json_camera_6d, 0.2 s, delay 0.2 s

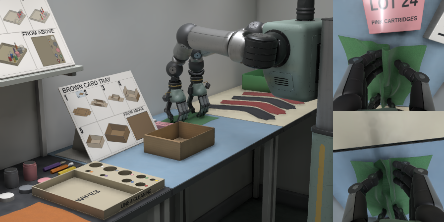R 148 7 2493, 4 97 23, 79 11 -60, 22, tips 0 -22 144, 23 18 147, 0 18 146, -23 18 146. L 44 40 2371, 4 97 22, -79 -11 60, 24, tips 0 23 144, 23 -19 146, 0 -20 146, -23 -19 147. Base. Camera 646, -1 -97 -25
{"right": {"position": [0.148, 0.007, 2.493], "rotation": [0.610, -0.206, 0.765, 0.791, 0.108, -0.602], "gripper": 0.022, "thumb": [0.000, -0.022, 0.144], "index": [0.023, 0.018, 0.147], "middle": [0.000, 0.018, 0.146], "ring": [-0.023, 0.018, 0.146]}, "left": {"position": [0.044, 0.040, 2.371], "rotation": [-0.606, 0.199, -0.770, -0.795, -0.107, 0.598], "gripper": 0.024, "thumb": [0.000, 0.023, 0.144], "index": [0.023, -0.019, 0.146], "middle": [0.000, -0.020, 0.146], "ring": [-0.023, -0.019, 0.147]}, "base": [0.000, 0.000, 0.000]}

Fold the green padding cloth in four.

{"right": {"position": [0.145, 0.010, 2.495], "rotation": [0.610, -0.206, 0.765, 0.791, 0.106, -0.602], "gripper": 0.036, "thumb": [0.000, -0.032, 0.145], "index": [0.023, 0.021, 0.147], "middle": [0.000, 0.022, 0.146], "ring": [-0.023, 0.021, 0.147]}, "left": {"position": [0.041, 0.044, 2.374], "rotation": [-0.606, 0.197, -0.770, -0.794, -0.102, 0.599], "gripper": 0.039, "thumb": [0.000, 0.034, 0.146], "index": [0.023, -0.023, 0.146], "middle": [0.000, -0.022, 0.146], "ring": [-0.023, -0.023, 0.147]}, "base": [0.000, 0.000, 0.000]}
